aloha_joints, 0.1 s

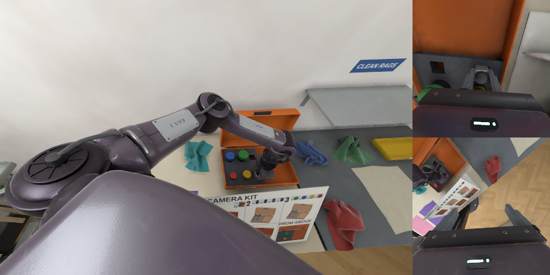R joints 3 146 16 108 -84 58 118, 379 -345 537, 0 0 -100, 0 -100 0, 110. L joints 77 -5 -113 60 -64 -1 103, 475 -55 49, 0 0 -100, -82 -58 0, 29. Torso joints 833. Base. Head 32 54. Camera 118 36 733, 49 31 -81, 52 -85 0
[1.338, -0.090, -1.972, 1.046, -1.123, -0.020, 1.792, 0.26, 0.049, 2.547, 0.284, 1.877, -1.463, 1.017, 2.063, 1.00, 0.833, 0.000, 0.000, 0.000, 0.550, 0.949]

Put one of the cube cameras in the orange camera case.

[1.331, -0.094, -1.975, 1.036, -1.118, -0.020, 1.788, 0.21, 0.049, 2.547, 0.284, 1.876, -1.463, 1.017, 2.063, 1.00, 0.833, 0.000, 0.000, 0.000, 0.548, 0.948]
